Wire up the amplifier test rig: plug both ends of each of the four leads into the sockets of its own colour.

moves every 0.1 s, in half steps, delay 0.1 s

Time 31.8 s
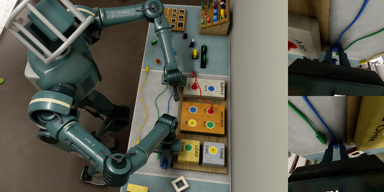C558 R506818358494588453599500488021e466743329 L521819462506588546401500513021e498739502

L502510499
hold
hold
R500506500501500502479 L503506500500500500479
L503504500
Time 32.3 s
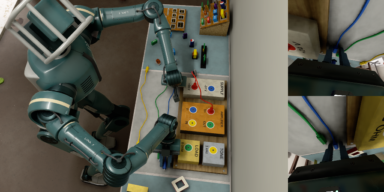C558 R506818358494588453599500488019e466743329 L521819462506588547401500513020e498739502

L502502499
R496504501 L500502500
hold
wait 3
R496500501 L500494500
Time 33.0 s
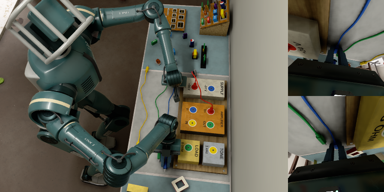C558 R507818358494588453599500488014e466743329 L521819462507588547401500513014e498739502

R496494501 L500482500
R497478500502500499500 L502454499498500501500
R500460500503502498500 L502430499496498501500
R502444503510502497500 L504408499490498500500
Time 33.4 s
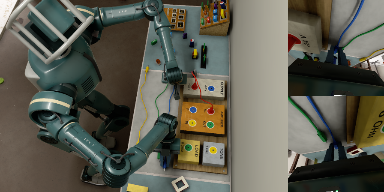C558 R506812359495589455599500487014e465740328 L521807462506589544401500513014e497734504

R502440506518502497500 L507402500484498502500
R503444510526504495500 L510414497474498502500
R502452516532504493500 L515432496467498503500
R505464519537504492500 L518456497462498503500
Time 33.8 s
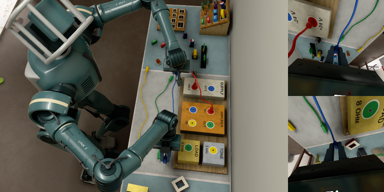C558 R507801361498597475599498485014e459736322 L524790461504597525401501512014e493726514

R504472522537504492500 L521472494462498503500
R508478527535504493500e469496476 L521484494462498503500
R510482533535504493500 L524490495462498503500
R513484538537506492500 L526496495462498503500e484518542
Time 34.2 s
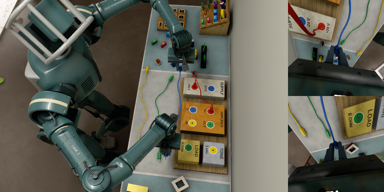C558 R508797366503600498598497482014e452736316 L528787460501600501401501510014e490729525

R513488540538506491500 L528502494462498503500
R514490545538504491500 L528506494464498502500
R516492551537504492500 L529508495464498502500
R520492553537504492500 L531510494461498502500
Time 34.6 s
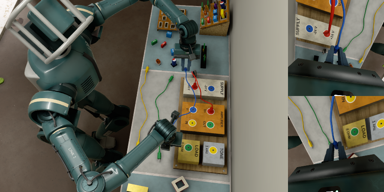C558 R512794377511595528597496477014e449739314 L534788459499596471400501508014e487734532

R521494557537504492500 L532512496461498502500
R522496559537506492500 L532512496462498503500
R522496561536506491500 L531510494462498503500
R524496562536504491500 L531510494464498502500
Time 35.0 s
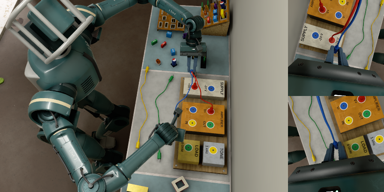C558 R516793388517586549596496473014e449744314 L541790458497585448400501507014e485743536

R524496565537504492500 L531510494464498502500
R526500563537504492500 L531508494462498503500
R524500562538504491500 L530508493462498503500
R524502562538504491500 L527508492461498502500
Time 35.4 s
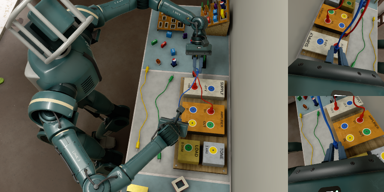C558 R522793403524566572595498469014e451752316 L548792456496566425400500505014e485752536

R523504560536506491500 L524508492464498502500
R522506556530504493500e515538519 L522510489468498501500
R518508547524502495500 L518512487476498501500
R514510532515502496500 L510512490486498501500
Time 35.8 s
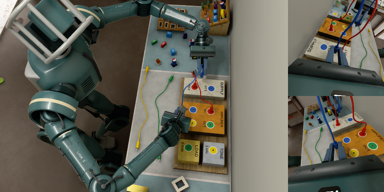C558 R527794414529548583594500467014e454760320 L552794454497548412400500504014e485761533

R506510518 L504508492
R502504509 L502504496
R500502503500500500500 L500502497500500500500
hold
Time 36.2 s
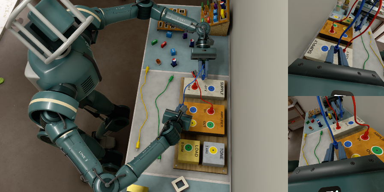C558 R527795416529547583594500467014e455762321 L553795453497547412400500503014e485762532

hold
R517500502 L513500490
R536502508 L527502479503500500500
R548506514 L538506471
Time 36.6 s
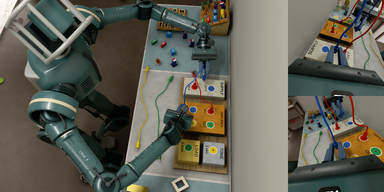C558 R531795417529547583594500467014e457763324 L555795451497547412400500503014e488762528

R551508511 L541508471
R540510510 L531512479
R528514507 L521514484
R512516503 L510516493
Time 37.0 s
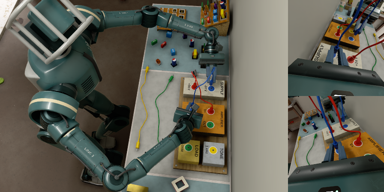C558 R540797419529547583594500467014e462766330 L562797446497548412400500503014e492762517

R504518502 L503516498
R500518500 L500516500
R500516500 L500516500
R500518500 L501520502502500499500
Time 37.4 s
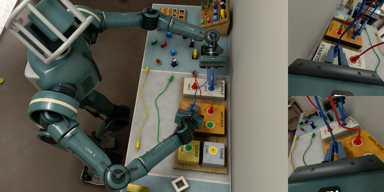C558 R540801419529547583594500467014e463768331 L562801446497548412400500503014e492764515

R499520498498500501500 L501522502503500500500
R500518497 L498518501
R500516497497500502500
hold
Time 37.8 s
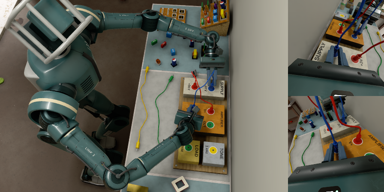C558 R540802419530547583594500467014e462769331 L562802446498548412400500503014e492764514

hold
R500526497494500502500 L498526501506502501500
R499536496492500503500 L500538503508502501500
R499544496491500504500 L500548503510500503500
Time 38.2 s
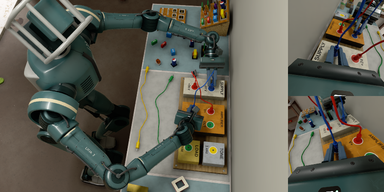C558 R540803419530547583594499467014e463769332 L562803446497548412400501504014e493765513

R498554494489500506500 L498556504512500503500
R500560493 L498562504
R500562493489500508500 L499566506514500505500
R500564493 L499566506
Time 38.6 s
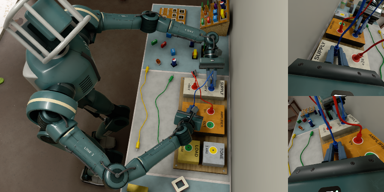C558 R540804419531547583594498466014e462770332 L562804446498548412400502503014e493765512

hold
hold
R501540494490500507500 L500542503511500504500
R499524496495500506500 L498526501506500505500
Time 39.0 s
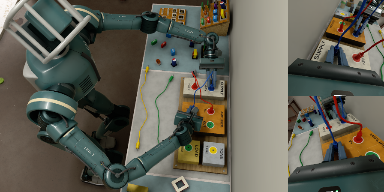C558 R540804419531547583594499466014e462770332 L562804446498548412400502503014e493765512

R500510497498500504500 L498510501504502505500
R500498497500500503500 L500498500501502504500
R500496497 L499496498500500503500
R500496497500500500500
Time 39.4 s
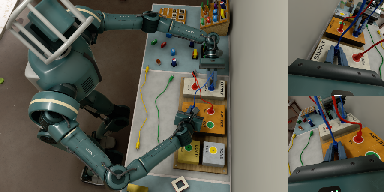C558 R540804419530547583594500466014e462770331 L562804446497548412400500503014e492765513

hold
hold
R500498497500500500510 L497498500500500500510
hold
